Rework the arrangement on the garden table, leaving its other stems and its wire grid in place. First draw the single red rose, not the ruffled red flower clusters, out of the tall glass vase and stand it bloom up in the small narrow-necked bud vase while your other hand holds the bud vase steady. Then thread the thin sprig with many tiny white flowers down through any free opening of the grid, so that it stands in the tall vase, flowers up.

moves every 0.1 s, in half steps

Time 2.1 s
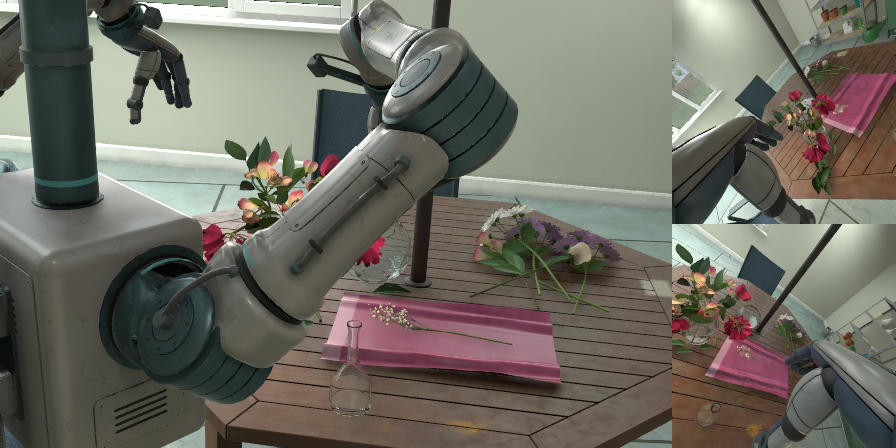C521 R523587530500600500548500588093t515490622i521603619m504605623r487605619l472601598e525541422 L436575557500600500453500412093t515510622i521397619m504395623r487394619l472398598e359583544

hold
R500504500 L500504500
R500516500e500516500 L500516500e500516500
R500532500e500534500 L500532500e500534500
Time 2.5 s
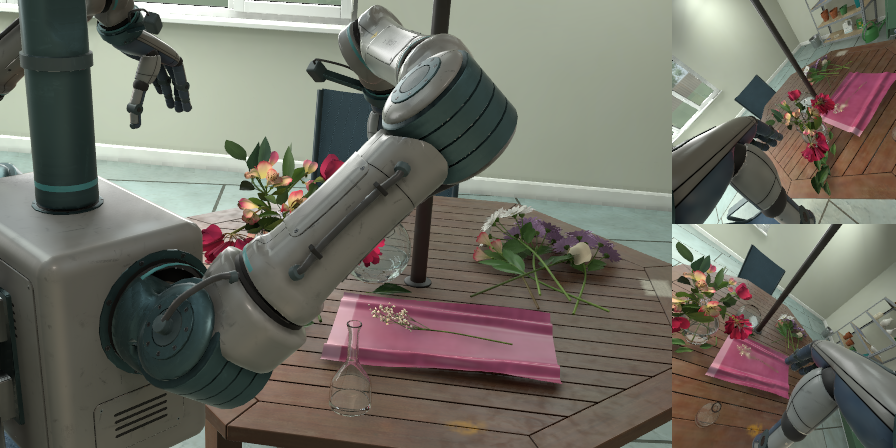C521 R523590530500600500548500588093t515490622i521603619m504605623r487605619l472601598e525542422 L436577557500600500453500412093t515510622i521397619m504395623r487394619l472398598e358584544

R500546500e500544500 L500546502e500544500
R502554502e502546500 L500554502e495550497
R502550500e502544500 L500550500e496546499
R500542500e500542500 L500542498e500542500
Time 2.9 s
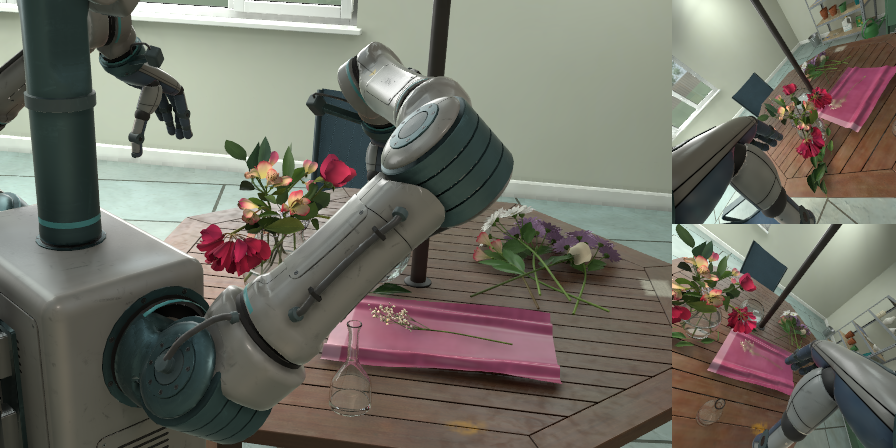C521 R523601530500600500547500588093t515490622i521603619m504605623r487605619l472601598e525552422 L436588557500600500453500412093t515510622i521397619m504395623r487394619l472398598e358595544

R500538500e500540500 L500538500e502540500
R500538500e500540500 L500538500e500538500
R500542500e500542500 L500542500e500540500
R500538500e500540500 L500538500e502540502
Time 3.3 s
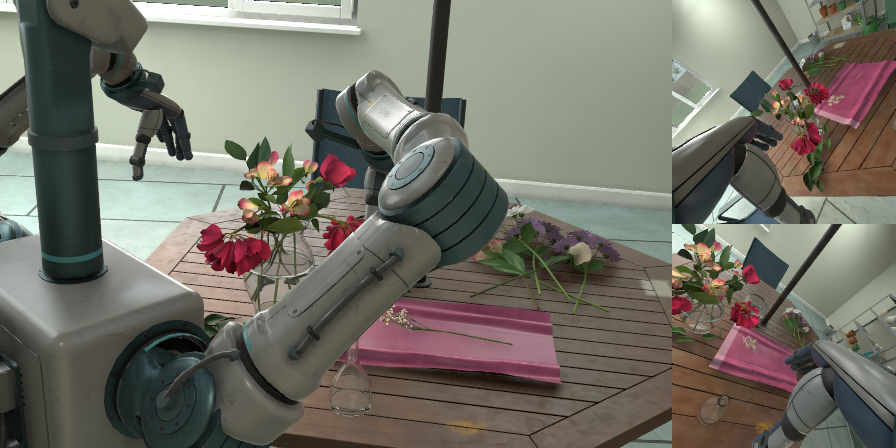C521 R523610530500600500548500588093t515490622i521603619m504605623r487605619l472601598e525561422 L436597557500600500453500412093t515510622i521397619m504395623r487394619l472398598e358603544

R500528500e498536500 L500528500e507534503
Re498520500 L500512500
hold
hold
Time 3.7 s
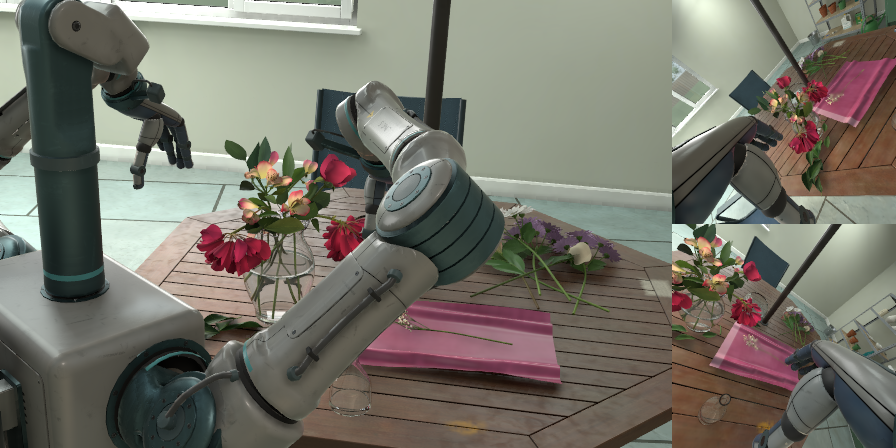C521 R523612530500600500548500588093t515490622i521603619m504605623r487605619l472601598e525566422 L436599557500600500453500412093t515510622i521397619m504395623r487394619l472398598e359608544

hold
hold
R500502500
Lr500501500
Li501500500m501500500r500515503l500505503
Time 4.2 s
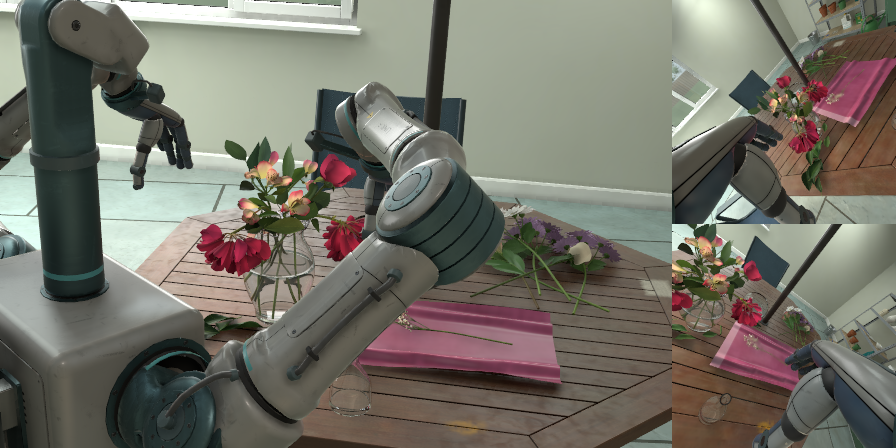C521 R523612530500600500548500588093t515490622i521603619m504605623r487605619l472601598e525566422 L436600557500600500453500412093t515510622i521397619m504395623r487394619l472398598e359608544

Li502500500r500544498l502527507
Lm502500500r503566474l506553497
Li502500500r504557459l509560476
Lr503531465l507541470
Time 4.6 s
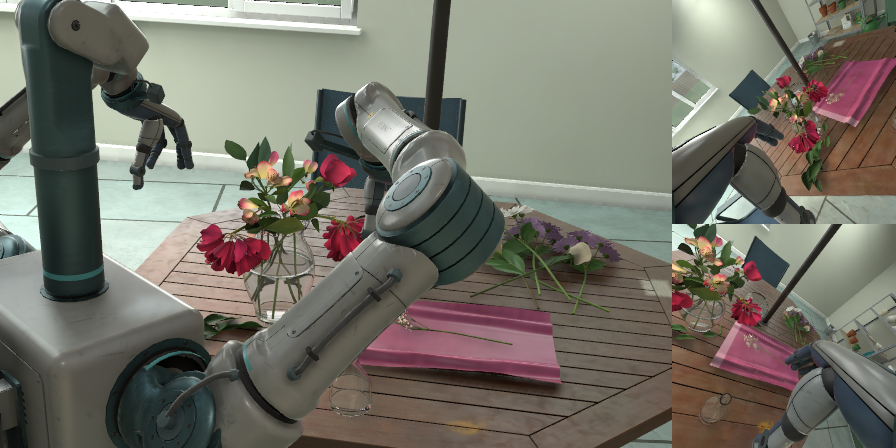C521 R523612530500600500548500588093t515490622i521603619m504605623r487605619l472601598e525566422 L436600557500600500453500412093t515510622i523397619m505395623r488450610l475437604e359608544

Lr502509479l504518476
Lr500502495l502506487
Lr500501497
Rr500499500 Lr500501497l502501497
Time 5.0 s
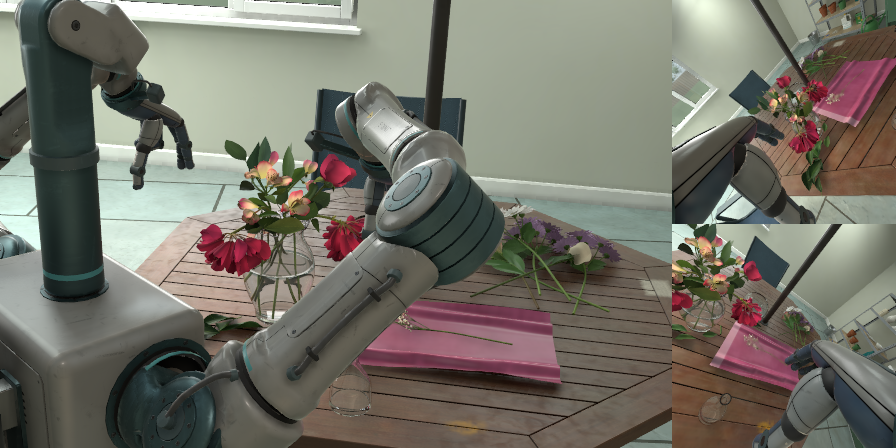C521 R523612530500600500548500588093t515490622i521603619m504605623r487605619l472601598e525566422 L436600557500600500453500412093t515510622i524397619m506395623r491468581l481467573e359608544

Ri501500500m501500500r500485503l500495503 Ll502500498
Ri502500500r500456498l502473507 Ll501500499
Rm502500500r503434474l506447497 Lr500500498
Ri502500500r504443459l509440476
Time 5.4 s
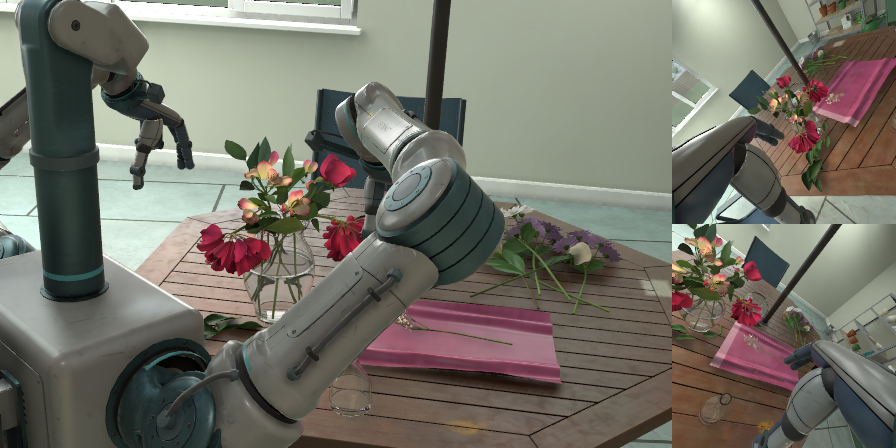C521 R523612530500600500548500588093t515490622i523603619m505605623r487577622l472586605e525566422 L436600557500600500453500412093t515510622i524397619m506395623r491469579l482468571e359608544

Rr504469465l508458469
Rr502491478l505482476
Rr500498493l502495487
Rt500505500i500496501m500495500r500499495l502498493 L502500502t500495500i500504501m500505500
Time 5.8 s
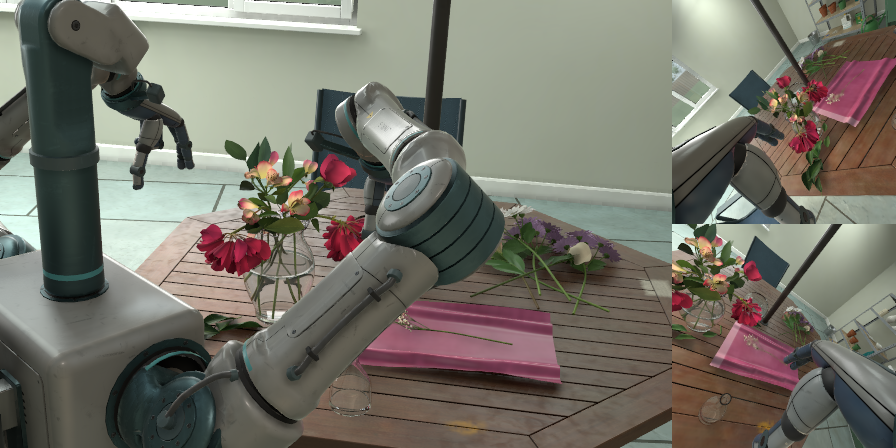C521 R523612530500600500548500588093t515490622i524603619m506605623r491532581l481534575e525566422 L436600557500600500453500412093t515510622i524397619m506395623r491468579l482468571e359608544

R502506498505502505500t500512500i500490503m500488500 L513500514500492498500t500488500i500510503m500512500
R503512493510506510500t500512500m500488500 L524500530501482496500t500488500m500512500
R506518489517510517500t500511500m500488500 L541500546501474494500t500489500m500512500
R505524485522512521500t500511500i500490502m500489500 L550502556501468494500t500488500i500510502m500512500
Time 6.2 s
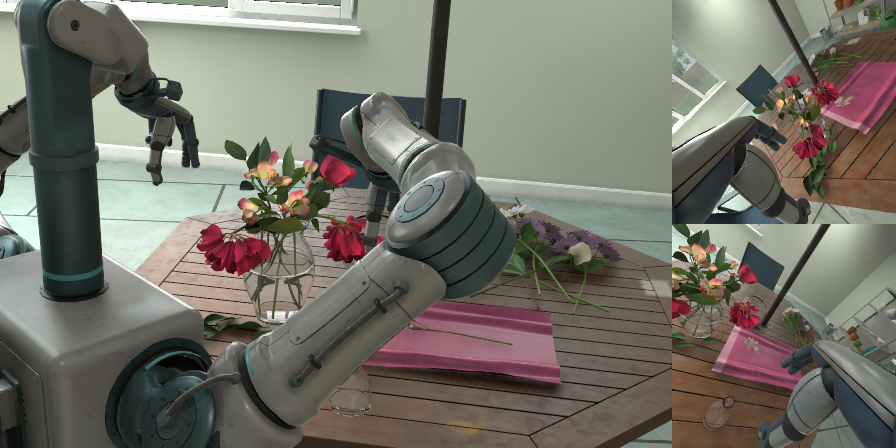C521 R523614530495600505550498586078t515501622i524594622m506594623r491532579l482532571e528568418 L440600561502600500461501408078t515499622i524406622m506406623r491468579l482468571e362605547

R505526485524512522500t500503500i500499500m500499500r500500499 L556502563501464494500t500489500i500512501m500512500
R505526485524512522500t500512500i499494501m500495500r500499497l501500498 L556500563503462491500t500491500i500512501m500511500
R505528485523512524500t500500499i500497500r500500499l501500500 L554502564503462491500t500494500i500510500m500505500
R503528485523512524500t500501500l500500501 L554502564503462491500t500496500i500502500m500504500
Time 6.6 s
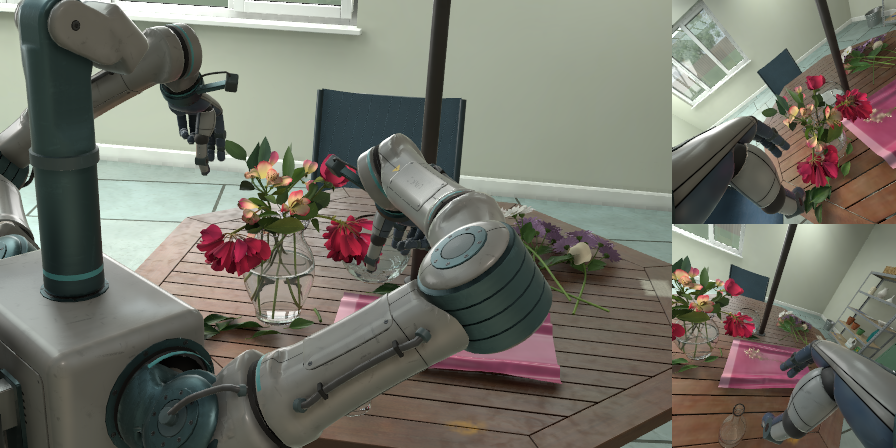C521 R524620527477594526560492580060t515512622i523588623m506586623r491531577l482532569e534576407 L453600577508600502492503400051t515486622i524419623m506421623r491468579l482468571e373599551

R503526485525514524500t500498500i500497500r500500501 L556500563503464491500t500496500i500502500e562480518
R503526485524514522500i500498500 L556502563503464491500t500503500i499500500m500503500l501500500e563478513
R505528485524512522500t500504499i500496500m500496499r500500499l501500500 L556502565503462491500t500492498i499507499m500507498r500501497l501500498e564470507
R505530485525512524500t501516498i499490500m500491498r500499496l501500497 L556500565503462491500t500500499i500499500m500501500r500500499l501500500e565464501
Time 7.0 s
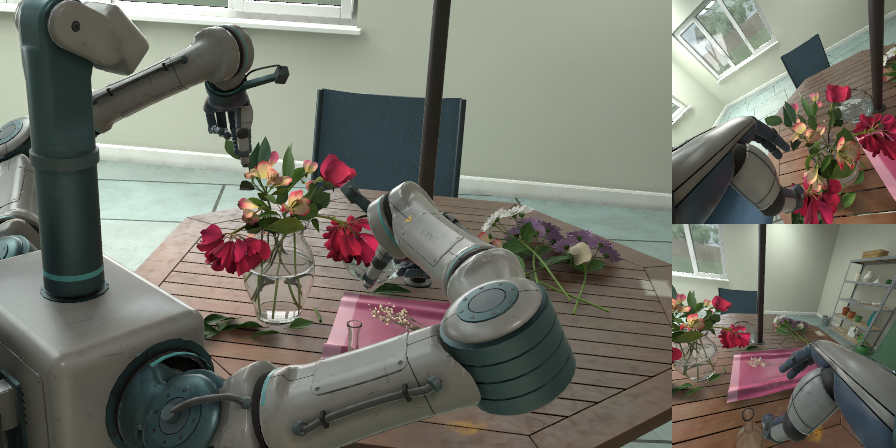C521 R524626524466582545569490571058t515511622i524584623m506584623r491531578l482532571e538585398 L465600592512599505520503402046t515484622i523422623m506424623r491469578l482468570e387593554

R503528485525512524500t500501500i500499500m500501500r500500499l501500500 L556500563503462491500t501487498i500504500m500505499r500501497l501500498e570462496
R502528486523512524500t500497501i500503500m500503501 L556502563503462491500t500502501i500498500m500496501r500500501l500500501e578470494
R502528486522512522500t499492501r500500502 L556502563503464491500e586482493
R503528485524512522500 L556504563503464491500e596490489
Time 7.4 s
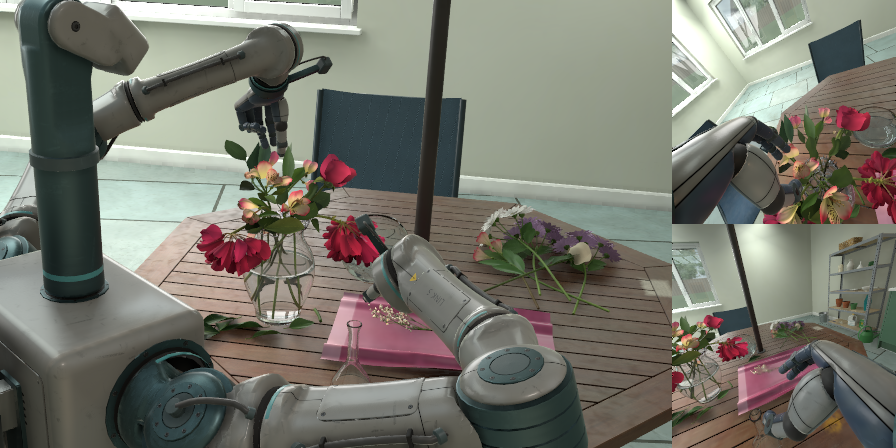C521 R524631521457566562577491563056t515513622i524584623m506583623r492531578l482532570e540596391 L477600606515598510547502412041t516480622i523423623m506424623r491469578l482468570e405587553

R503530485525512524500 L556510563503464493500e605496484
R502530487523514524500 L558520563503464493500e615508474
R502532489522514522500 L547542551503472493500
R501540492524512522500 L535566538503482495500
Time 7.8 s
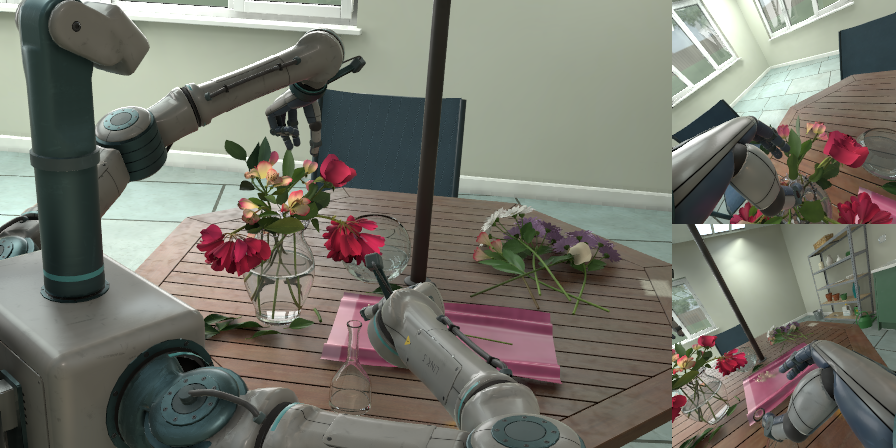C521 R524636519454549575584494555058t515511622i524584623m506584623r492531579l482532570e541609385 L487603618516598514566500425045t515482622i523422623m506423623r491469578l482468570e428588548

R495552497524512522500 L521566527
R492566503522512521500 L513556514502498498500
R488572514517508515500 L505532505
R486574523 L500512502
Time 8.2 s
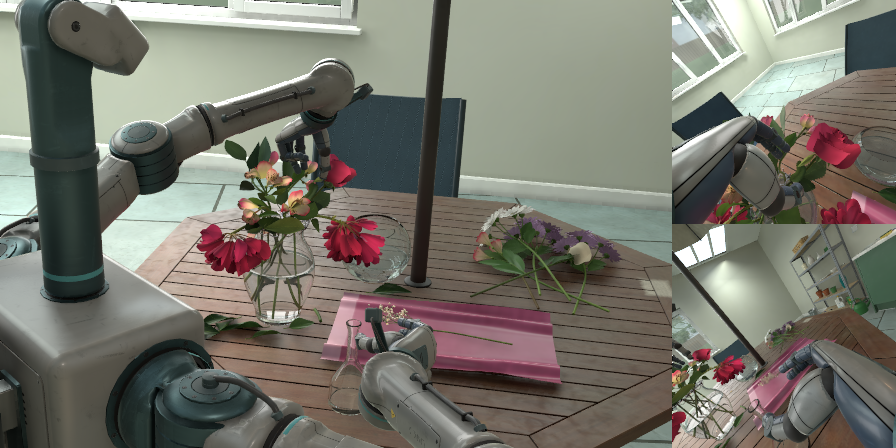C521 R524648520455529585588499547058t515511622i524584623m506584623r492531579l482532570e542621387 L491615623517597517570500429045t515482622i523422623m506423623r491469578l482468570e431592549

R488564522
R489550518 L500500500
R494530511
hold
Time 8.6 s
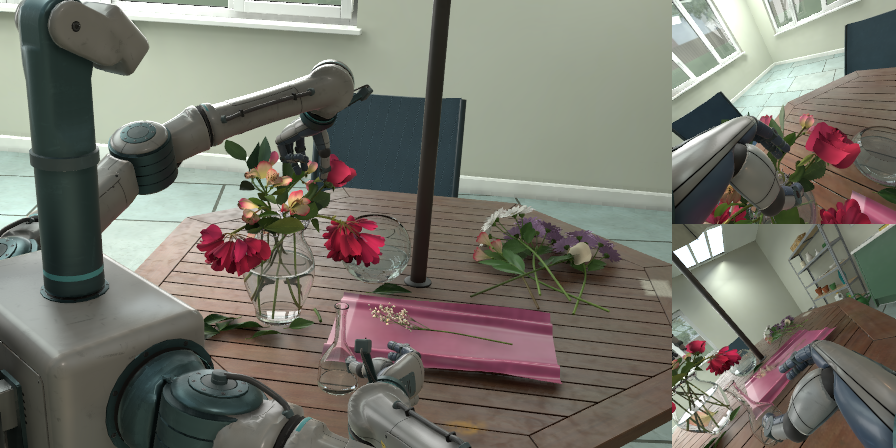C521 R521661524455526586589500546058t515511622i524584623m506584623r492531579l482532570e544627393 L491616623517597517570500429045t515482622i523422623m506423623r491469578l482468570e431593549

hold
hold
R495490517 L499510504t500494500i500505500m500505500
R488478537 L497522509500498500500
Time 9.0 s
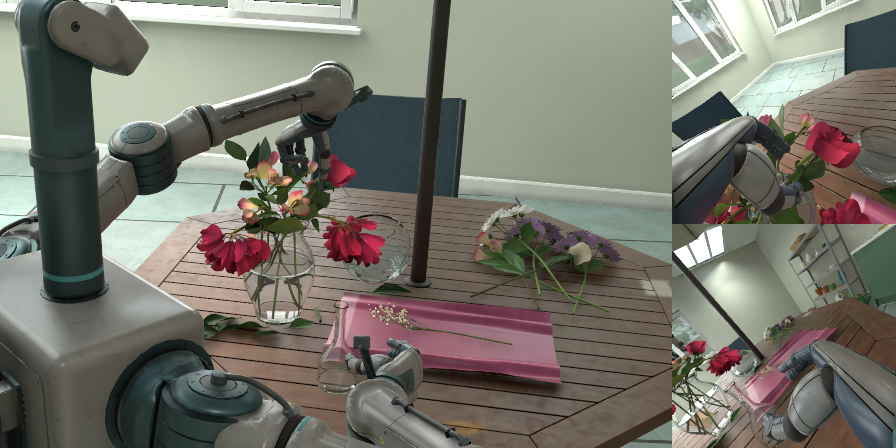C521 R520660525456526586589500546058t515511622i524584623m506584623r492531579l482532570e544627395 L491616623517597517570500428043t515481622i523423623m506423623r491469578l482468570e431593549

R477478555500500500500 L497534515m500505500
R472486562 L498540514t500495500i500504500m500505500
R475498555 L500538512t500496500i500504500m500505500e499522508
R481504540 L503534508t500496500i500504500m500505500
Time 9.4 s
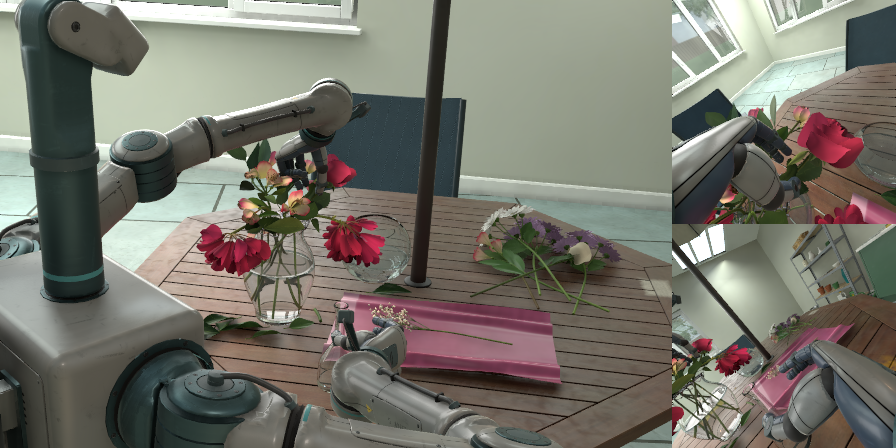C521 R515658538455526586589500546058t515511622i524584623m506584623r492531579l482532570e546626409 L491624626517597517571500429030t515475622i523429623m506430623r491469578l482468570e431596550

R489504518 L505530505t500495500i500504500m500505500
L505526503t500495500i500504500m500505500
L502522502t499495500i500504500m500505500
R500500500 L502516502t499495500i500504500m500505500
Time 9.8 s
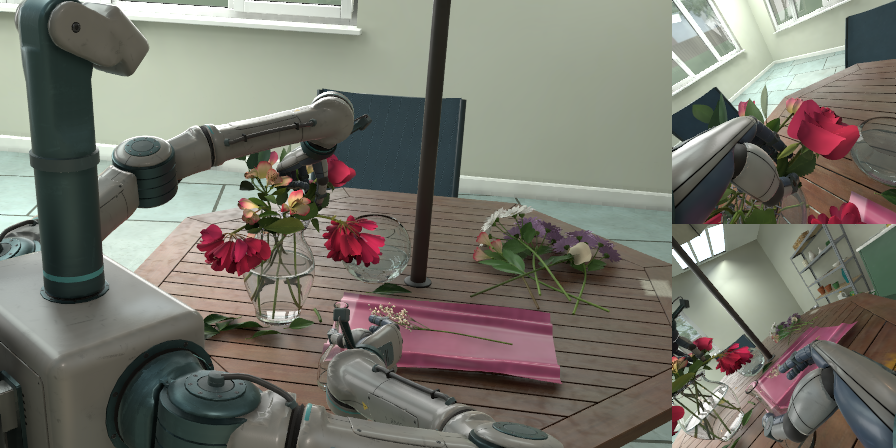C521 R514658540456526586589500546058t515511622i524584623m506584623r492531579l482532570e546626412 L492631627517597517571500429018t515469622i523435623m506437623r491469578l482468570e431599551

Lt500495500i500505500m500505500
Lt500495500i500505500m500505500
L500500500t500495500i500505500m500505500
Lt500495500i500504499m500506500
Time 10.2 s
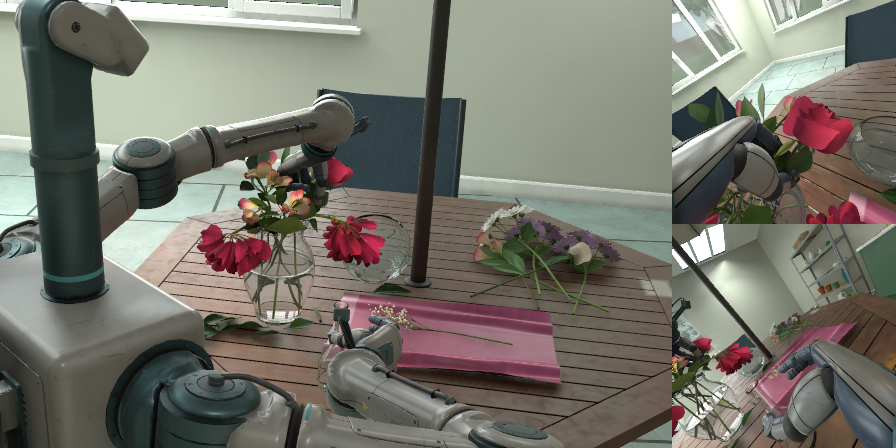C521 R514658540456526586589500546058t515511622i524584623m506584623r492531579l482532570e546626412 L492631627517597517570500429007t515463623i523440622m506443623r491469578l482468570e431599551

Lt500495500i500504499m500506500
Lt500494499i500504499m500505499
Lt500500499i500499500m500501499
Lt500497499i500495501m500503499
